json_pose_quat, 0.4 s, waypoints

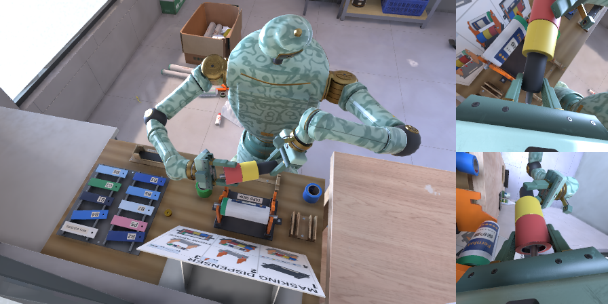R 550 -65 210, 4 97 24, -44 -20 87, 58. L 495 48 209, 21 -45 -87, -91 -42 0, 36. Base. Camera 967 43 956, -55 -16 -82, -24 97 -3
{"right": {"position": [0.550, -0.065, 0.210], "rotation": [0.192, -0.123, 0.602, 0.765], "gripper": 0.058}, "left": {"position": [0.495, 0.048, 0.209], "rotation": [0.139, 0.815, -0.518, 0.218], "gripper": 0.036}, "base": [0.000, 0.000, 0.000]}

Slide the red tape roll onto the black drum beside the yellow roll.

{"right": {"position": [0.544, -0.055, 0.210], "rotation": [0.192, -0.124, 0.602, 0.765], "gripper": 0.048}, "left": {"rotation": [0.140, 0.815, -0.518, 0.219], "gripper": 0.027}}
